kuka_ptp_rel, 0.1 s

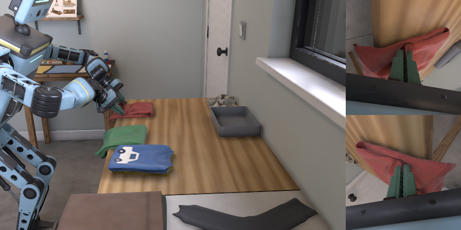R joints 103 38 -91 114 -146 57 -7, 564 -64 30, 62 37 -70, -75 0 -67, 3. L joints 98 38 -85 114 -146 60 -11, 566 73 29, 62 -35 -70, 75 1 66, 3. Torso joints 364. Base. Camera 747 -1608 602, 4 93 -36, 100 -5 0

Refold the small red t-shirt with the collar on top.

R: PTP_REL {A1 0.36, A2 0.17, A3 0.28, A4 0.63, A5 0.48, A6 0.57, A7 -0.01}
R: GRIP(0.0)
L: PTP_REL {A1 0.36, A2 0.09, A3 0.23, A4 0.33, A5 0.50, A6 0.39, A7 -0.11}
L: GRIP(0.0)
